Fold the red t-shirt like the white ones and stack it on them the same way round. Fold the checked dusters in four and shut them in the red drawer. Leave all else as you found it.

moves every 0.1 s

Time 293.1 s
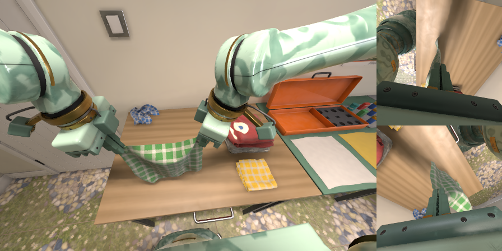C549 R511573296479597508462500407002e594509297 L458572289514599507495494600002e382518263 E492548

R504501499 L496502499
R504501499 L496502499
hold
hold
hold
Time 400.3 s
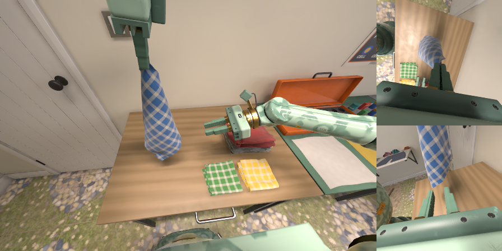C549 R517584318406534500500501600022e625553275 L478531317484597519494480598002e422496280 E492548

L499499500500511500500e496501499
L500499500500513500500
L500499499500515500500
L500500499500515500500
L499500500500515501500
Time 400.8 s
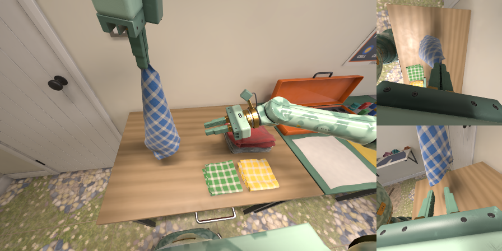C549 R517583318406534500500501600022e626553275 L478531317489597522517480596002e419499280 E492548

L499500500500515501500e494506502
L500500499500515500500
L500499499500515500500e493505500
L500499500500515500500
L500499500500515500500
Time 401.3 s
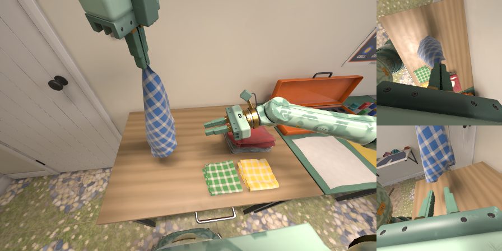C549 R517584318406534500500501600022e626553275 L478531317495597524543480588002e416502281 E492548

L500500499500515500500
L500500499500515500500
L500500499500515500500e495506501
L500500499500515500500
L500499499500515500500
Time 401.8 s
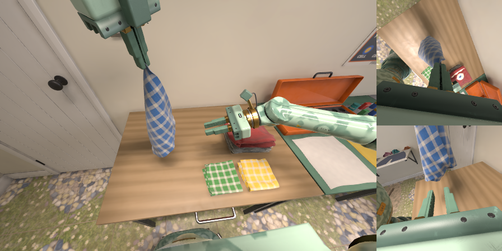C549 R517583318406534500500501600022e626553275 L478531317502597525565480573002e413506282 E492548

L500499499500515500500
L500500500500515500500e495507501
L500500500500515500500
L500499499500515500500e495505500
L500500499500515500500
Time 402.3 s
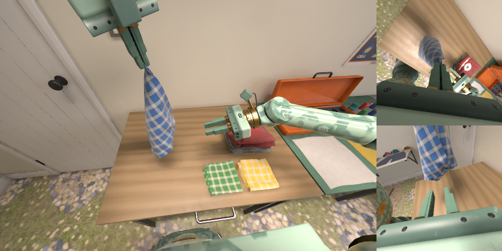C549 R517584318406534500500501600022e626553275 L478531317509597523583480553002e411510283 E492548

L500500499500515500500
L500500500500515500500e497506501
L499500500500515500500
L500499499501515500500
L500499499501515500500
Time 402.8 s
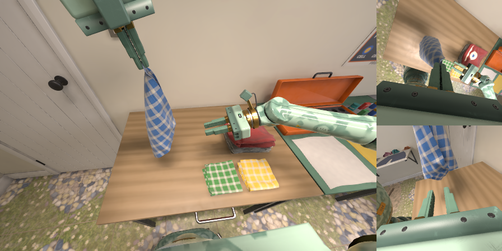C549 R517584318406534500500501600022e626553275 L478531317515597520594479528002e410514284 E492548

L500500500500515501500
L500500500500515500500e499501500
L500499499500515500500
L500499499500515500500
L500499499500516500500
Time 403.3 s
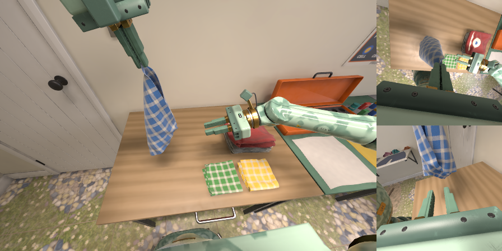C549 R517583318406534500500501600022e626553275 L478531317520597515598480501002e410516285 E492548

R500500499 L500500499500515500500e499502500
L500500500500515500500e498497498
L500499500500515500500
L500499499500515500500
L500500499500515500500e500501500
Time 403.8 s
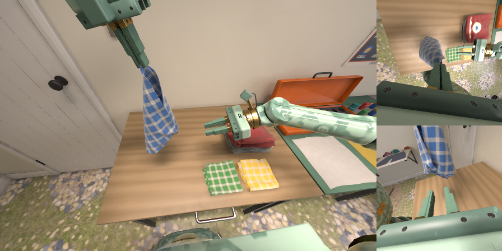C549 R517584318406534500500501600022e626553275 L478531317523597509595480475002e410517285 E492548

L500500500500515500500
L500499499500512500500e501499500
L500500499500509500500
hold
hold
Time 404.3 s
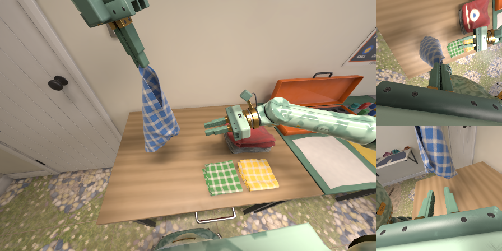C549 R517584318406534500500501600022e626553275 L478531317525597504588479457002e410517285 E492548

hold
L500499499
hold
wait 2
R498499499 L500499499501502500500
R497499498501499501500 L500500499501503500500
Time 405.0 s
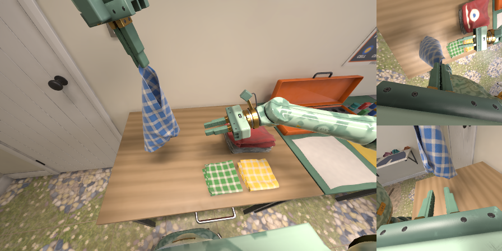C549 R517584318406534500500501600022e625553275 L478531317525597505588480457002e410517285 E492548

R495499496 L500500500501505501500
R493500496500499500500e497498505 L500500500501506501500
R493499496500498500500 L500500499502507501500e500496499
R493499496 L500500499502507501500
R493499495500498501500 L500499499502506501500
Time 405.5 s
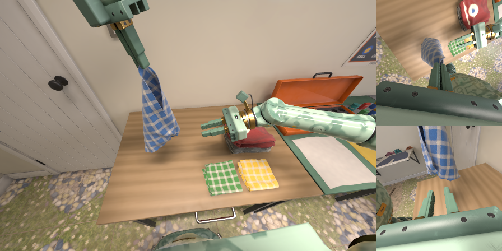C549 R513584316406533498498500600022e624553277 L478531317524597505583482447002e411516285 E492548

R493500495500498501500 L500500499501506500500e499499499
R493499496500498500500 L500500500501507500500
R492499496500498500500 L500500500502507501500
R492498495 L500500499502507501500
R493499495500498501500 L500500499502506501500e499499499
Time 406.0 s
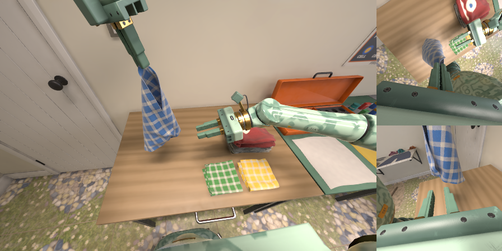C549 R509583314406533495494500600022e622554280 L478531317523597504576485437002e411516286 E492548

R493499495 L500500499502506501500
R493500496500498500500 L500500499502506501500e499495498
R492499495500498500500 L501500499501507500500
R493499495 L500499499501507500500
R493500495500499501500 L500500500502507501500
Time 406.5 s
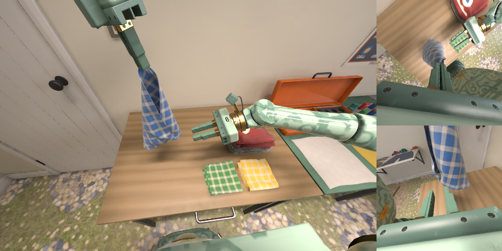C549 R505583312406532491491500600022e620555282 L478532317523597504568487428002e411516285 E492548

R493500496501498501500 L500500500502506501500
R493499496 L500501499502506501500
R493499496500498500500 L500500499501507501500e500498499
R492499495500498500500 L500500499501507501500
R493499496500498500500 L500499500502506500500
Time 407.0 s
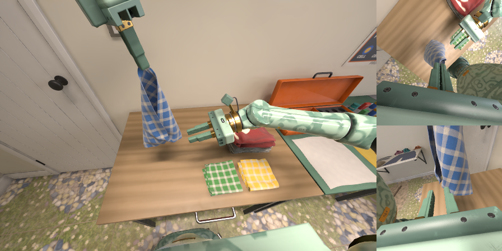C549 R502583310406531488488500599022e618556285 L478532317522598504560490420002e411515285 E492548

R494499496 L500499499502505500500e499498499
R496500497500499501500 L500500499501504501500
R498499498
hold
hold
